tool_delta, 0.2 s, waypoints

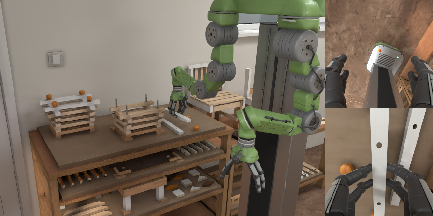R 95 688 1879, 0 100 0, -81 0 -59, 22, tips 18 -18 146, 18 20 146, -18 19 146, -18 -19 146. L 306 660 1075, 0 100 0, -77 0 64, 126, tips 18 74 147, 18 -74 147, -18 -74 147, -18 74 147. Base. Camera 770, 0 33 95, 100 -1 0

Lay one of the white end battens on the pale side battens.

R499530459500500502485t500519491i500473488m500471486r500527488 L500500500500500500500
